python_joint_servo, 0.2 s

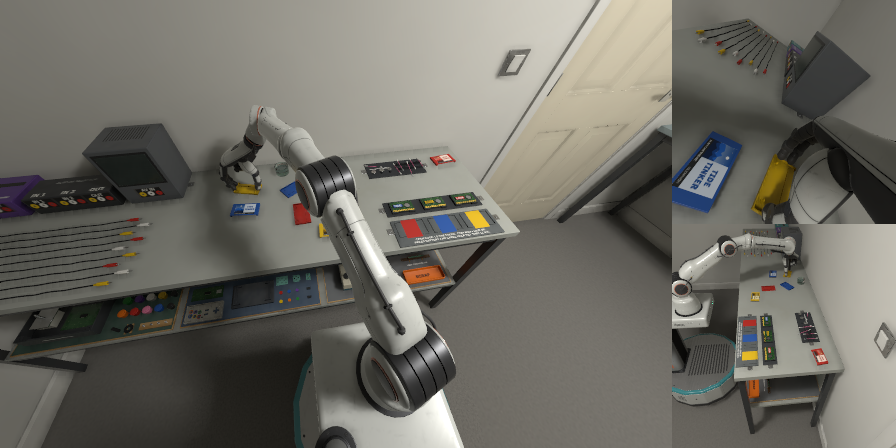R joints -20 55 48 16 68 -86, 754 389 27, 0 1 -100, 28 96 1, 75, tips 21 17 177, 34 111 178, 9 115 178, -14 57 88, -30 57 78. Torso joints 376. Base. Camera 17 145 636, 62 -10 -78, -16 -99 0
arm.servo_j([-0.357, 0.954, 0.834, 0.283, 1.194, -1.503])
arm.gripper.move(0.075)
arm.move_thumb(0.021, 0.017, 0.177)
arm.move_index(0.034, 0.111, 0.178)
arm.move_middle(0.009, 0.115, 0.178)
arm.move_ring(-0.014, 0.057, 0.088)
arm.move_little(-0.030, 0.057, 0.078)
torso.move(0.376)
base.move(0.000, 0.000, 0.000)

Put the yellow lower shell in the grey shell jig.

arm.servo_j([-0.356, 0.955, 0.831, 0.285, 1.196, -1.505])
arm.gripper.move(0.060)
arm.move_thumb(0.022, 0.031, 0.175)
arm.move_index(0.033, 0.105, 0.177)
arm.move_middle(0.009, 0.107, 0.176)
arm.move_ring(-0.014, 0.058, 0.084)
arm.move_little(-0.030, 0.058, 0.075)
